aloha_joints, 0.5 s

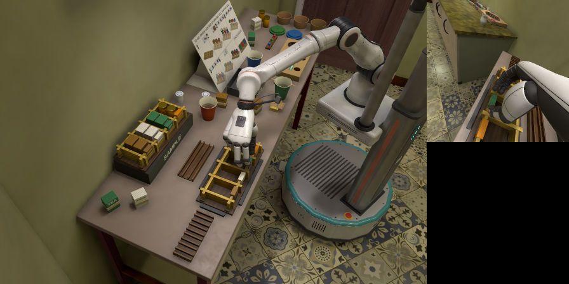R joints -76 41 66 22 63 -70, 96 742 99, -19 -8 -98, -42 91 1, 44, tips 21 34 176, 34 98 178, 9 100 178, -13 61 79, -32 59 72. Torso joints 461. Base. Camera -485 1440 1188, 50 -44 -75, -65 -76 1
[-1.329, 0.724, 1.160, 0.387, 1.092, -1.223, 0.32, 0.021, 0.034, 0.176, 0.034, 0.098, 0.178, 0.009, 0.100, 0.178, -0.013, 0.061, 0.079, -0.032, 0.059, 0.072, 0.461, 0.000, 0.000, 0.000]

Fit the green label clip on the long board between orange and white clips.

[-1.397, 0.611, 1.300, 0.299, 0.871, -1.134, 0.33, 0.022, 0.033, 0.176, 0.034, 0.099, 0.178, 0.009, 0.100, 0.177, -0.014, 0.058, 0.089, -0.030, 0.056, 0.083, 0.460, 0.000, 0.000, 0.000]
